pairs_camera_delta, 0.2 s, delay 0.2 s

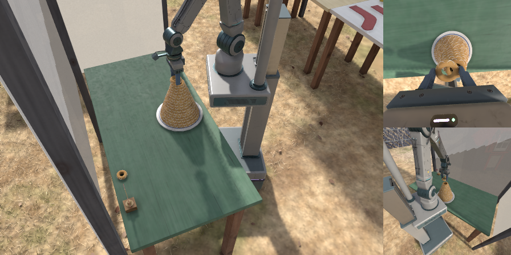R -77 -237 1445, 1 67 74, -37 -69 62, 58. Base. Camera 1207, 0 -66 -75

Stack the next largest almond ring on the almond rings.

position x=+8 y=-13 z=+32 rotation rx=+0.3 ry=+0.1 rz=-0.1 grip=-3 | base forward=+0 left=+0 turn_left=+0.0
